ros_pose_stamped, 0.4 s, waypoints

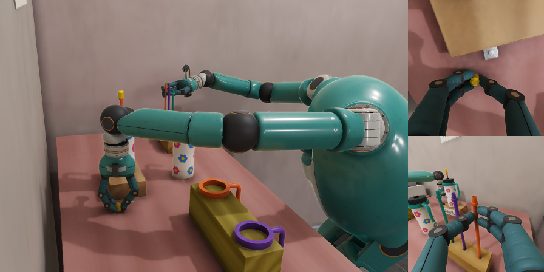R 662 -190 197, 51 85 -11, 86 -51 -1, 2, tips 0 -10 145, 12 9 147, -12 9 146. L 666 342 18, 0 -1 -100, -98 -22 1, 6, tips 0 12 145, 12 -11 147, -12 -10 146. Base. Camera 360 1142 527, 11 -93 -34, -99 -13 5
right_pose: {position: {x: 0.6619, y: -0.1905, z: 0.1968}, orientation: {x: -0.651, y: -0.363, z: -0.578, w: 0.333}}
right_gripper: {position: 0.0019}
right_thumb: {thumb_x: 0.0000, thumb_y: -0.0101, thumb_z: 0.1451}
right_index: {index_x: 0.0115, index_y: 0.0090, index_z: 0.1465}
right_middle: {middle_x: -0.0115, middle_y: 0.0088, middle_z: 0.1462}
left_pose: {position: {x: 0.6659, y: 0.3416, z: 0.0182}, orientation: {x: 0.780, y: -0.625, z: 0.001, w: 0.004}}
left_gripper: {position: 0.0058}
left_thumb: {thumb_x: 0.0000, thumb_y: 0.0123, thumb_z: 0.1455}
left_index: {index_x: 0.0115, index_y: -0.0110, index_z: 0.1468}
left_middle: {middle_x: -0.0115, middle_y: -0.0101, middle_z: 0.1461}
base: {forward: 0.0000, left: 0.0000, turn_left: 0.000}

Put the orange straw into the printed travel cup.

right_pose: {position: {x: 0.6614, y: -0.1903, z: 0.2178}, orientation: {x: -0.650, y: -0.363, z: -0.578, w: 0.333}}
right_gripper: {position: 0.0000}
right_thumb: {thumb_x: 0.0000, thumb_y: -0.0024, thumb_z: 0.1418}
right_index: {index_x: 0.0115, index_y: 0.0026, index_z: 0.1441}
right_middle: {middle_x: -0.0115, middle_y: 0.0029, middle_z: 0.1443}
left_pose: {position: {x: 0.6649, y: 0.3404, z: 0.0331}, orientation: {x: 0.790, y: -0.613, z: 0.001, w: 0.004}}
left_gripper: {position: 0.0000}
left_thumb: {thumb_x: 0.0000, thumb_y: 0.0066, thumb_z: 0.1432}
left_index: {index_x: 0.0115, index_y: -0.0051, index_z: 0.1447}
left_middle: {middle_x: -0.0115, middle_y: -0.0069, middle_z: 0.1447}
base: {forward: -0.0001, left: 0.0001, turn_left: 0.000}
